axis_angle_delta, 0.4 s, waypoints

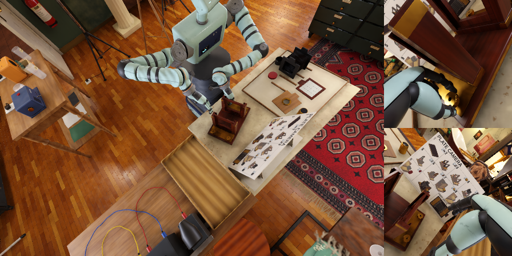R 458 -342 291, 0 0 -100, 98 17 0, 81, tips 13 -10 103, 18 89 104, 3 90 105. L 422 -125 41, 0 1 -100, -100 2 0, 5, tips 3 -28 105, 22 -54 105, 6 -37 59. Base. Camera 867 -563 1037, -43 12 -89, 63 75 -20

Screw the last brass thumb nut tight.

right position: 0.0 0.0 0.0; rotation: -0.12 0.35 -0.93 0.3; thumb: 0.0 0.0 0.0
left position: 0.0 0.0 0.0; rotation: -0.94 0.29 -0.17 0.5; gripper: 0.6; thumb: -0.6 0.0 0.0; index: 0.6 -0.2 0.1; middle: 0.0 0.0 0.0
base: 0.0 0.1 0.0
